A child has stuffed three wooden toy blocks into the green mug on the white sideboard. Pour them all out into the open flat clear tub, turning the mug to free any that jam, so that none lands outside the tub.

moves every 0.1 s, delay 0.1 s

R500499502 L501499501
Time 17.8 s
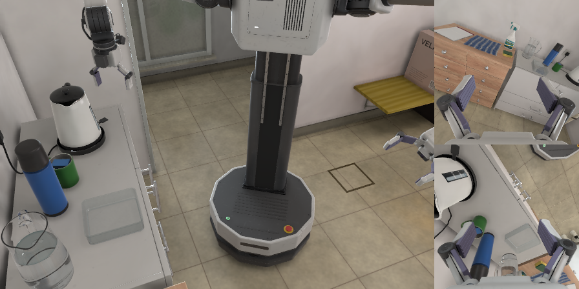C540 R415647496500600500597500478096e400572571 L607643399412514455453470583096e665565458

R499500502501499501500
R498501501502497502500
R497503499504492505500
R494506496506487508500
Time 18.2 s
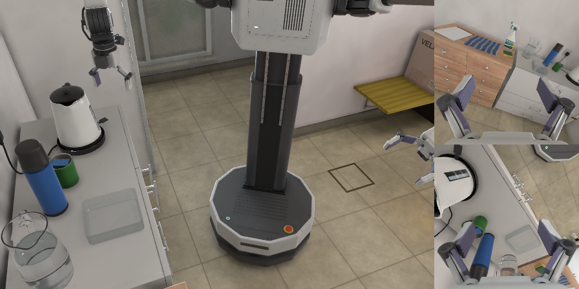C540 R414647496498600502598502481096e401567568 L607643399412515455453470583096e665565459

R492510493509483511500 L501500501
R490513491511480512500
R490515489511479513500
R489516489511478514500
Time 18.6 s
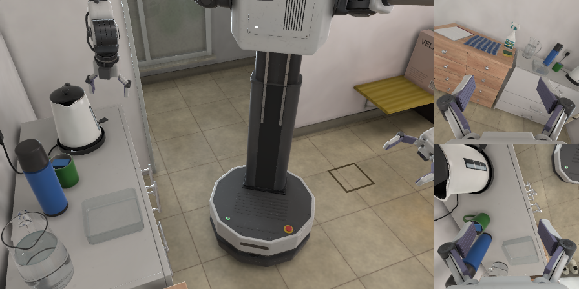C540 R410652492481597513598518507096e409548547 L607643399412515455452470583096e665565458

R488516489511478514500
R488517489511478513500
R488518488511478513500
R488520488512477514500
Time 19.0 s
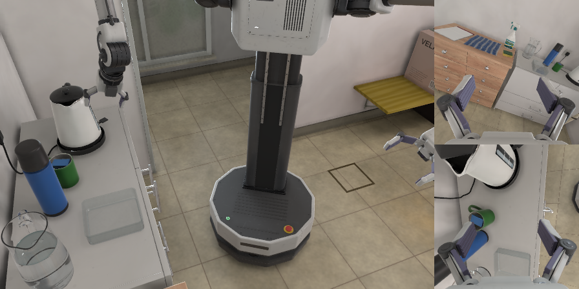C540 R406660487458589519586532540096e421544521 L607643399412515455452470583096e665565459

R488521487512477514500
R488520488511478514500
R487520488511478514500
R487521488511478514500
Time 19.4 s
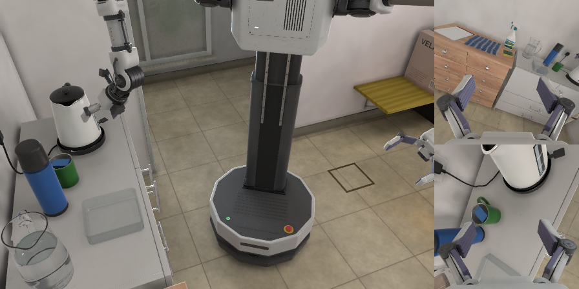C540 R401668481436575516561537570096e430552501 L607643398412515455452470583096e665565459

R487522488511478514500
R487522488511478514500
R487522488511478514500
R486522489511478514500
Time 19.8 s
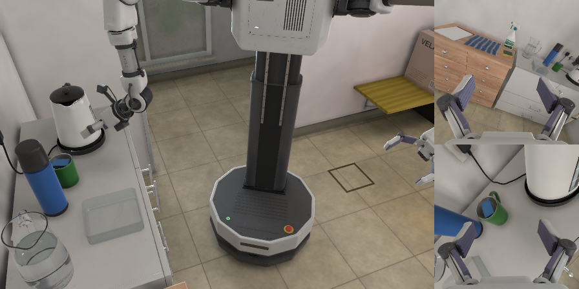C540 R396678476420559505529532590096e436566489 L607643399412515455453470583096e665565459

R486521490511478514500
R486521491511477514500
R486520492511478513500
R486519493511479513500
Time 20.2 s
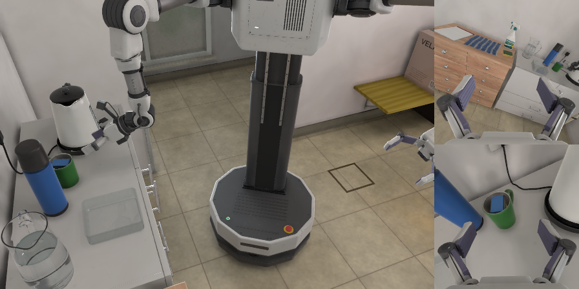C540 R391687471411544486494519598096e438583484 L607643399412515455453470583096e665565459

R487516495509482512500
R490513497507485510500
R492508498505489507500
R494504499503493505500
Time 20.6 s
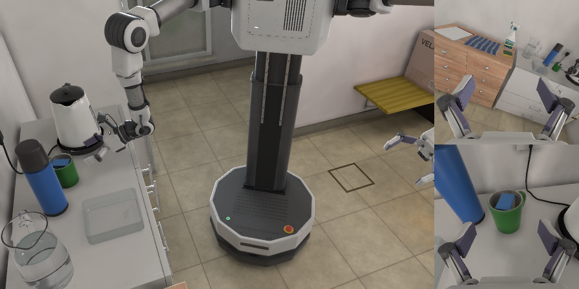C540 R387695468411533470469503595096e436597486 L607643399412515455453470583096e665565459

R497501500501496503500
hold
hold
R499499502
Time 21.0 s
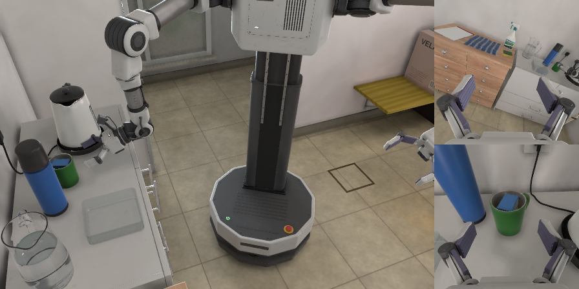C540 R386695468411530466464500593096e435600487 L607643399412515455453470583096e665565459

hold
hold
R499499503
hold
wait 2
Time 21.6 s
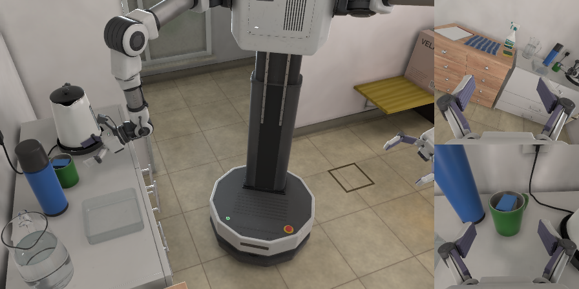C540 R385695468411530466464500593096e435600487 L607643399412515455453470583096e665565459

R495503499
R488508496
R479515493500500499500
R473520490
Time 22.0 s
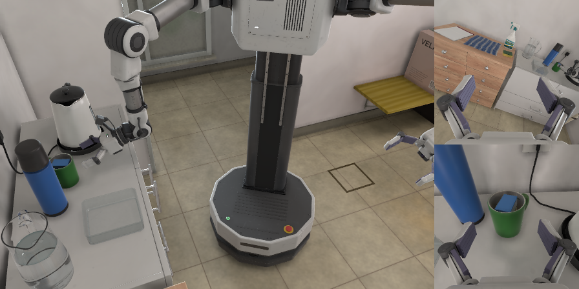C540 R383697468411530466464500593096e434602488 L607643399412515455453470583096e665565459

R469523489
R469521489
R473516491
R478511493
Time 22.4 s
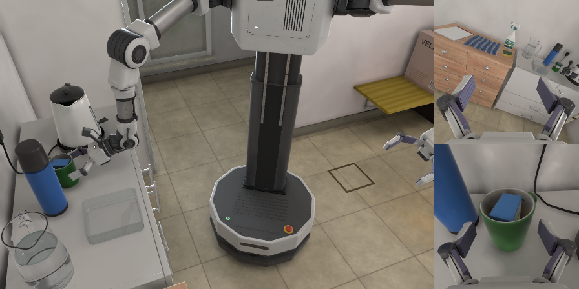C540 R371706463411531466464500593096e434612490 L607643399412515455453470583096e665565459

R487505496
R493502498
R497500500
hold
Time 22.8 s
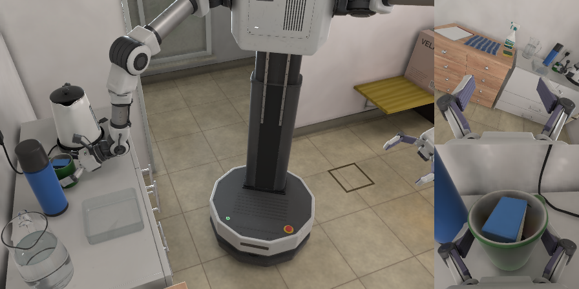C540 R364709460411531466464500593096e434617492 L607643399412515455453470583096e665565459

hold
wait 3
R501499500
hold
hold
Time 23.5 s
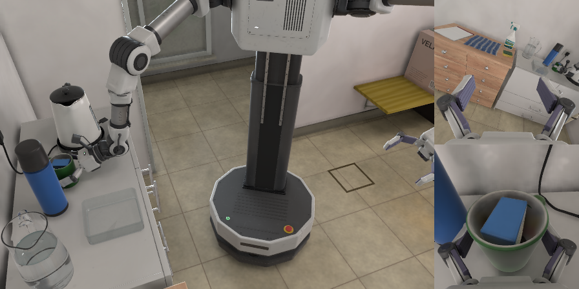C540 R364709460411531466464500593096e434618493 L607643399412515455453470583096e665565459

hold
R501499502500500500460
R501499502500500500460
R500499501500500500460
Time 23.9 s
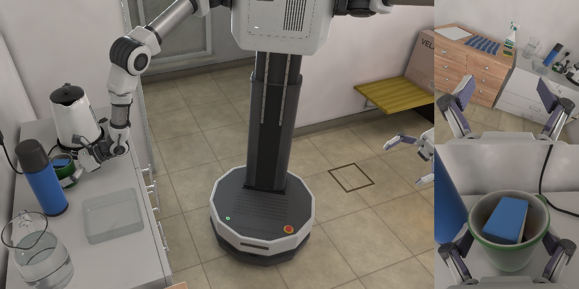C540 R364709460411531466464500593092e434618493 L607643399412515455453470583096e665565459

R500499501500500500460
R500499501500500500490
R500499501500500500490
R500499501500500500490
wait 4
R501495501
R503490502
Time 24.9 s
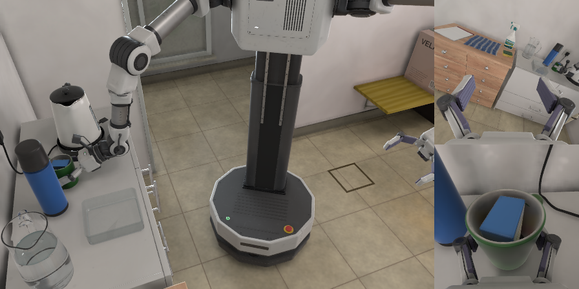C540 R364709460411531466464500593076e434617493 L607643399412515455453470583096e665565459

R506481502502500501500
R510475502505499501500
R514470500510498503500
R517471499514497504500
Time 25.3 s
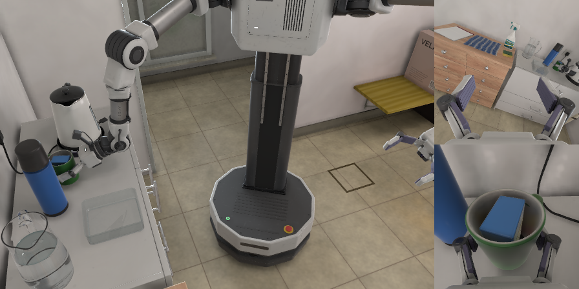C540 R367703460411532466464497593076e432610491 L607643399412515455453470583096e665565459

R519474498517497504500
R521477496517497504500
R522481494518497505500
R523484493518497505500
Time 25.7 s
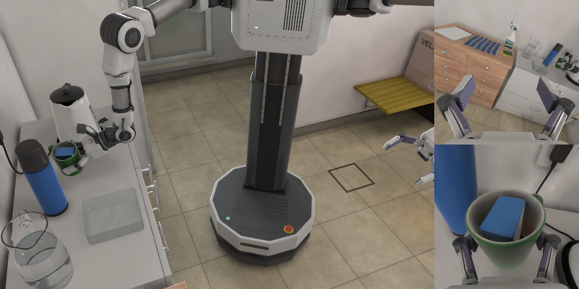C540 R374693459411534470460475588076e432597489 L607643399412515455453470583096e665565459

R523488492518497505500
R524491491518496505500
R524494489519496505500
R523496489519497504500
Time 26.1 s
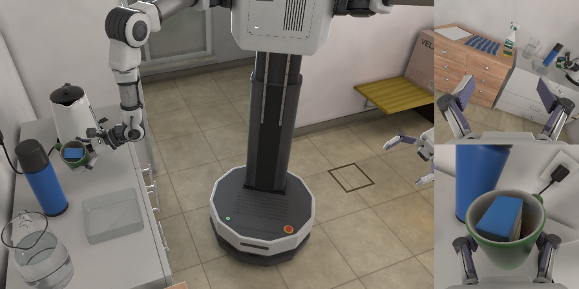C540 R383689456410535474459451577076e439592483 L607643399412515455453470583096e665565459

R521499488518497504500
R520501487518496504500
R518503487518496504500
R516504487517496504500
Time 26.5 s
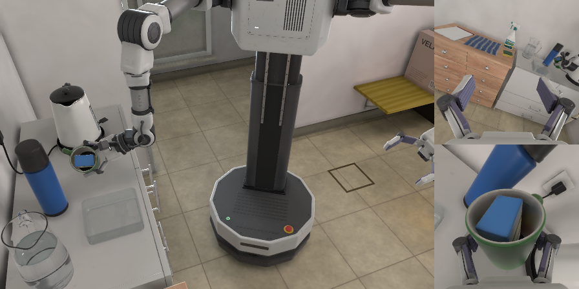C540 R392689451409536479459430559076e448592478 L607643399412515455453470583096e665565459

R514506487517497504500
R511507487518497504500
R507508488517496504500
R504507489516496504500
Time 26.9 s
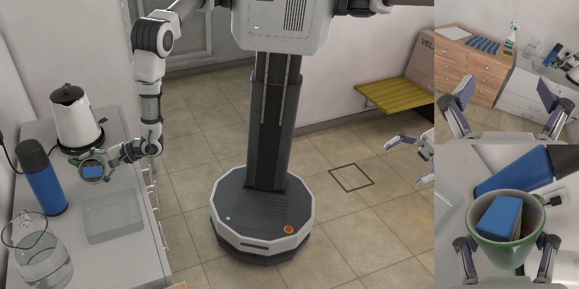C540 R398691445408535484462415538076e456597474 L607643399412515455453470583096e665565459

R502505493512497503500
R500503496509498502500
hold
R500499501
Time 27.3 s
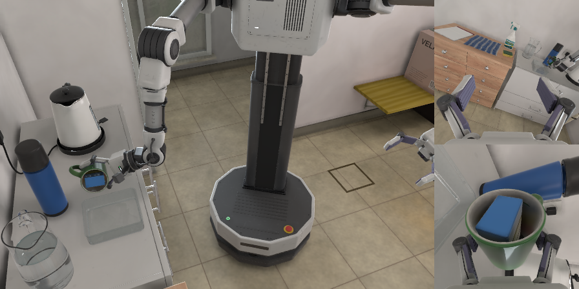C540 R399694441407533487465408519076e459602474 L607643399412515455453470583096e665565459

hold
hold
R500498501503499501500
R499498500507498502500
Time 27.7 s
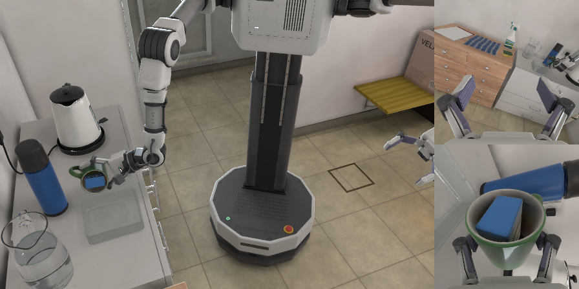C540 R399694441407533487465408518076e460602474 L607643399412515455453470583096e665565459

R499498498512496502500
R500498497516494502500
R500498496518494502500
R500499496519494503500
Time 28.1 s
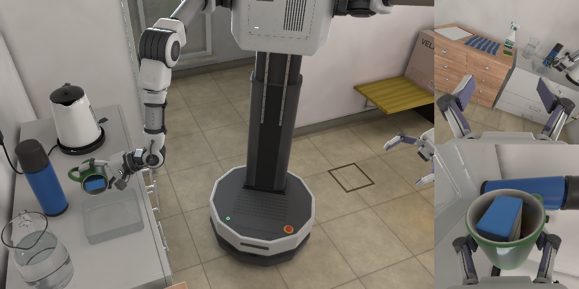C540 R399694439406533487467406498076e460603474 L607643399412515455453470583096e665565459

R500500495519493503500
R501501495518493503500
R501501495518493502500
R501502495517494502500
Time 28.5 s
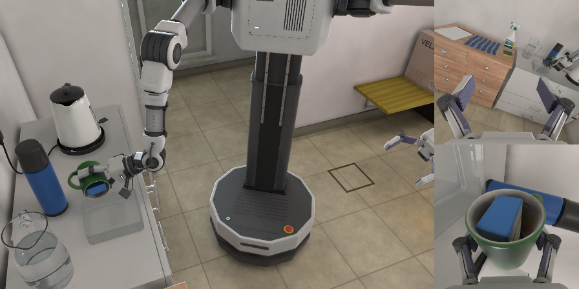C540 R399695437406532487473408470076e461604473 L607643399412515455453470583096e665565459

R501501495515495502500
R502500496514495502500
R502498497514495502500
R502497496514495502500
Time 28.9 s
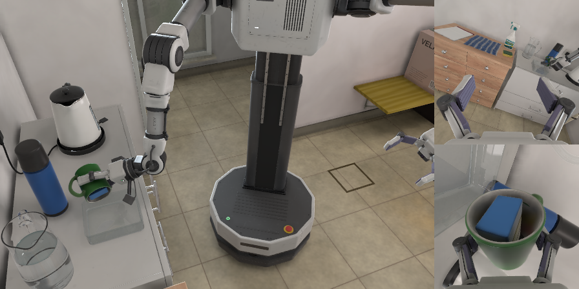C540 R399696434406532487478417449076e462606473 L607643399412515455453470583096e665565459

R502496496514495502500
R503495496514495502500
R503494496514495502500
R503495496514495502500
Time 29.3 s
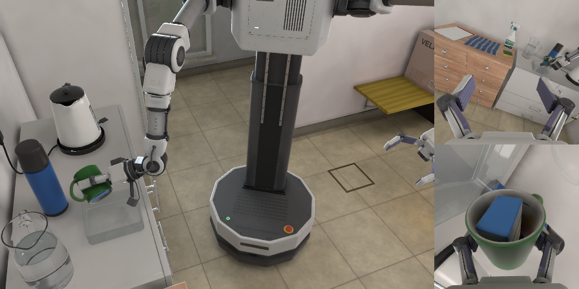C540 R400695432406532487485428432076e463606473 L607643399412515455453470583096e665565459

R502496497512496502500
R502497498510497501500
hold
R500498501502499500500
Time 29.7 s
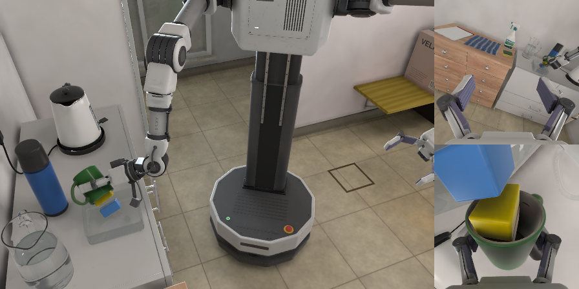C540 R401694430406532487490441420076e464606473 L607643399412515455453470583096e665565459

hold
hold
hold
R500499502
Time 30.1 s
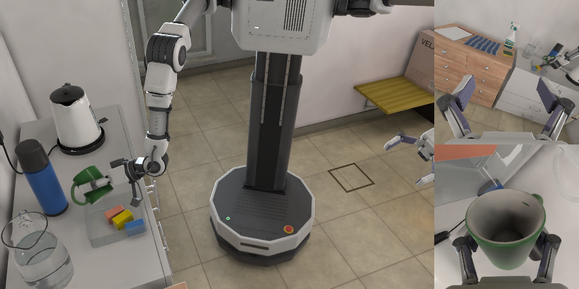C540 R401694430406532487491441420076e464606473 L607643399412515455453470583096e665565459

hold
R499499502
R499499502
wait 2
R502492504495502499500
R503485506489504498500
R504479510481506497500
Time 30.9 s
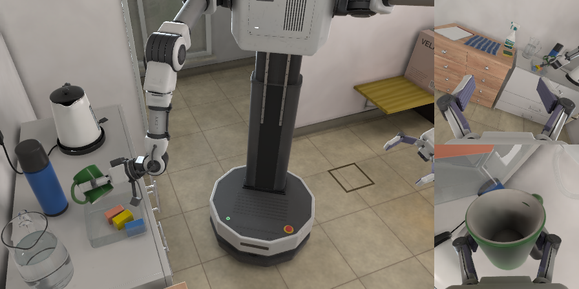C540 R402692431406533487489438423076e464605473 L607643398412515455453470583096e665565459

R503479514476508497500
R500480516474509496500
R497484517474510495500
R493488518473509495500
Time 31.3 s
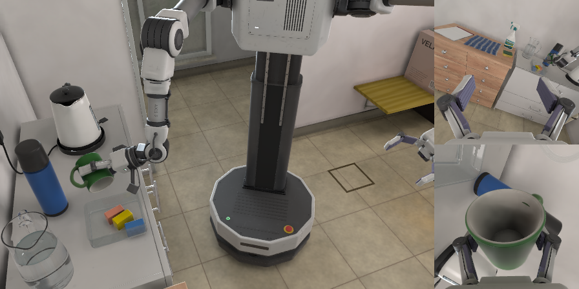C540 R403685436407533486478417449076e463594472 L607643399412514455453470583096e665565459

R490491519473509495500
R486493519473509495500
R484496519473509495500
R482498519473508495500
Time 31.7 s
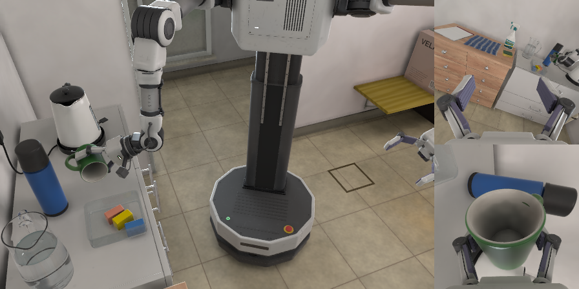C540 R398682443408535484467407486076e457588474 L607643399412514455453470583096e665565459

R480501519473508495500
R479503519474508495500
R478506519473508494500
R477508517473507494500
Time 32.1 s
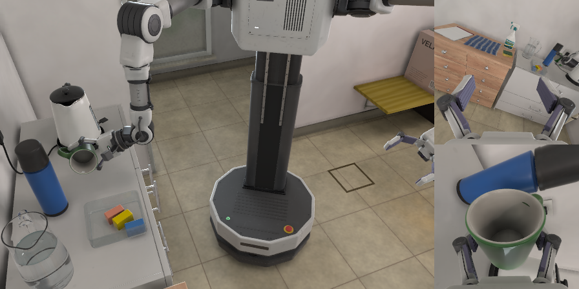C540 R390683450408536481460412526076e448587478 L607643399412515455453470583096e665565459

R477510516473507494500
R477512515474507494500
R477514515473507494500
R477516513473506494500
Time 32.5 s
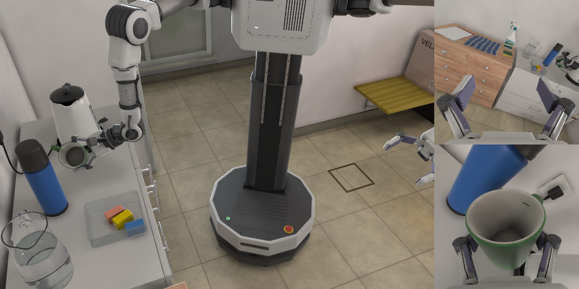C540 R380688456410536477458432560076e439590484 L607643399412515455453470583096e665565459

R477518512473506494500
R479520509473506494500
R481523507473506494500
R483525505473506493500
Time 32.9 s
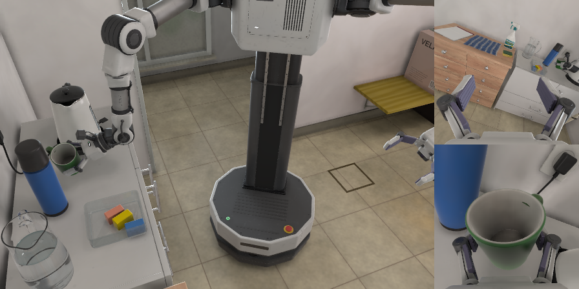C540 R371696460410534471459464584076e433599489 L607643399412515455453470583096e665565459

R486524503474505494500
R490521502479504495500
R494518501486502496500
R497512500493501498500
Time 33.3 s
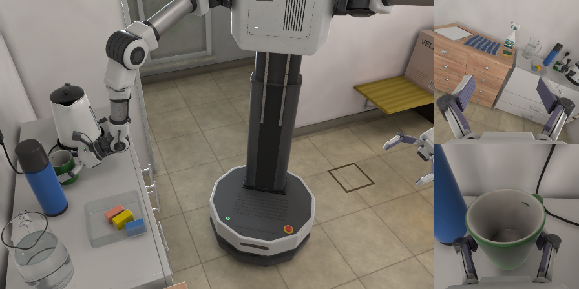C540 R365706461411531467464496593076e432612492 L607643399412515455453470583096e665565459

R499506500
R501502500
hold
R501499501
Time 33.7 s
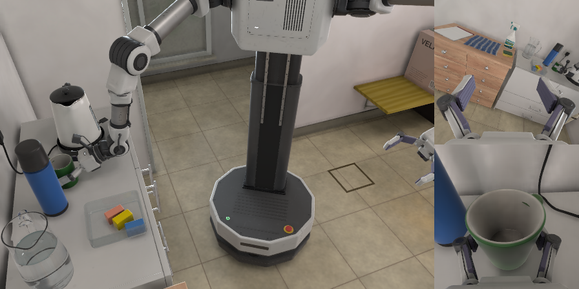C540 R364709460411531466464500593076e434617493 L607643399412515455453470583096e665565459

hold
hold
R500499501500500500520
hold
hold
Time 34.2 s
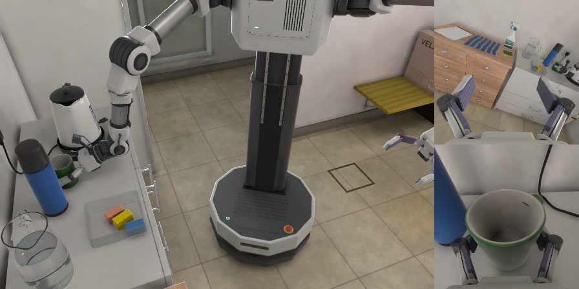C540 R364709460411531466464500593086e434617493 L607643399412515455453470583096e665565459

hold
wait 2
R503498502
R507496504
R515492507
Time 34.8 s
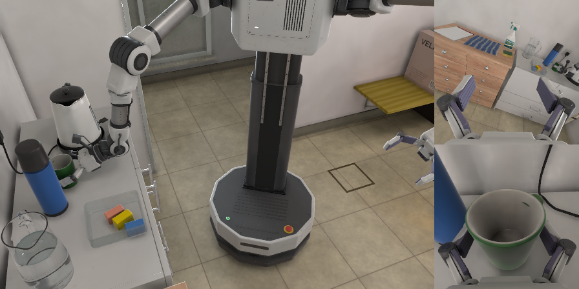C540 R365709460411531466464500593096e434617492 L607643399412515455453470583096e665565459

R524486510
R530481512
R533477513
R531476512
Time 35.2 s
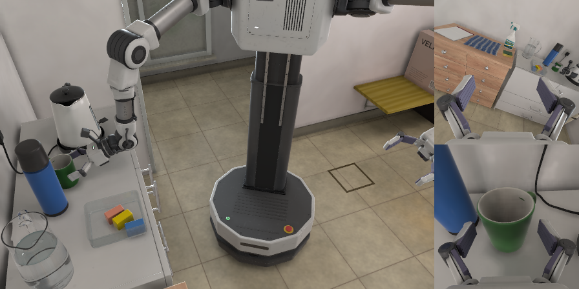C540 R373704463411531466464500593096e434610490 L607643399412515455453470583096e665565459

R526477511
R518480508
R510485505
R504491503
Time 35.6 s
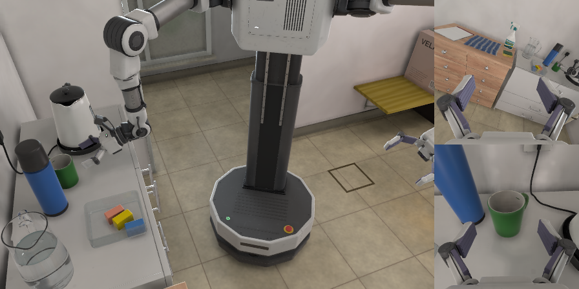C540 R384695468411531466464500593096e434599488 L607643399412514455453470583096e665565459

hold
hold
R500499501
R501499501
hold
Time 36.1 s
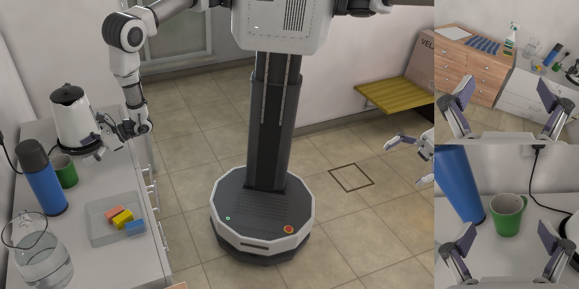C540 R385693468411531466464500593096e434597488 L607643399412515455453470583096e665565459

hold
hold
hold
hold
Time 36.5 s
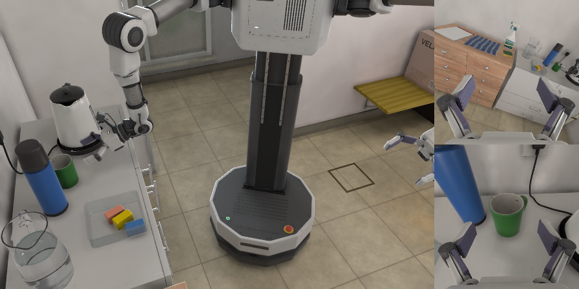C540 R386693468411531466464500593096e434597487 L607643399412515455453470583096e665565459

hold
hold
hold
hold
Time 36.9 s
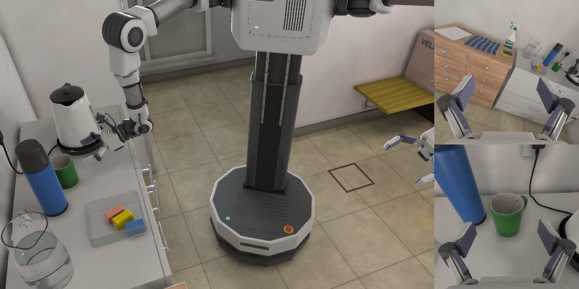C540 R386693468411531466464500593096e434597487 L607643399412515455453470583096e665565459

done
